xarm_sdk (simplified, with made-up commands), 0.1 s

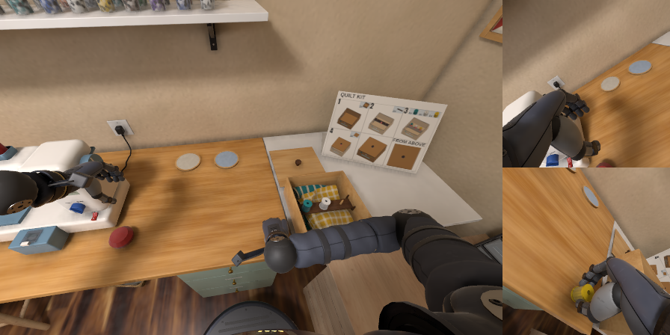R 358 -118 27, 0 -21 -98, 100 1 0, 22, tips 15 27 124, 24 64 125, 6 64 125, -10 40 60, -21 40 55. L 488 324 226, 13 -14 -98, -99 1 -14, 54, tips 15 -12 125, 21 -81 125, 4 -81 125, -13 -82 122, -28 -84 109. Base. Head -8 48. Camera 128 -11 658, 66 -9 -74, -14 -99 0
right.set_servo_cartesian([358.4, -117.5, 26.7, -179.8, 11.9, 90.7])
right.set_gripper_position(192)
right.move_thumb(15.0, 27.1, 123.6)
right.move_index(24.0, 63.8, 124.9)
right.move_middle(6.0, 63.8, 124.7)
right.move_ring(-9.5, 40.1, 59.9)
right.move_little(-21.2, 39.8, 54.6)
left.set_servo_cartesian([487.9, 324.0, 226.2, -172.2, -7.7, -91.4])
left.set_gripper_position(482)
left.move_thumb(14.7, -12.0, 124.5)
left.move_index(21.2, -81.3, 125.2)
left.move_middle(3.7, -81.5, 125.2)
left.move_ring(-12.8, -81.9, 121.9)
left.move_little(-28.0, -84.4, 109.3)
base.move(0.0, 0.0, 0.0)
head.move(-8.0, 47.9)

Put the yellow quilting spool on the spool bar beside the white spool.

right.set_servo_cartesian([359.0, -117.5, 47.9, -179.8, 11.9, 90.7])
right.set_gripper_position(63)
right.move_thumb(16.3, 44.4, 118.8)
right.move_index(22.6, 54.9, 122.2)
right.move_middle(5.8, 55.8, 121.7)
right.move_ring(-9.6, 40.2, 58.5)
right.move_little(-21.1, 40.5, 52.9)
left.set_gripper_position(481)
left.move_thumb(14.8, -12.2, 124.5)
left.move_index(21.2, -81.5, 125.2)
left.move_middle(3.8, -81.6, 125.3)
left.move_ring(-12.8, -82.1, 121.9)
left.move_little(-27.9, -84.4, 109.3)
